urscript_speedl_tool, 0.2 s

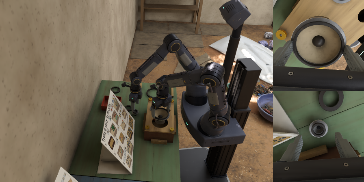R -2 1123 1282, 0 100 0, 39 0 92, 64. L 153 1031 1114, 0 100 0, 85 0 53, 99. Base. Camera 1209, 0 61 79, 100 -1 0

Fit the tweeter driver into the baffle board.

speedl(in_tool([0.001, -0.001, 0.115, 0.00, 0.00, 0.00]), a=5) # right
rq_move(144) # right
speedl(in_tool([-0.004, 0.004, 0.039, 0.00, 0.00, 0.00]), a=5) # left
rq_move(49) # left
set_base([0.000, 0.000, 0.00])
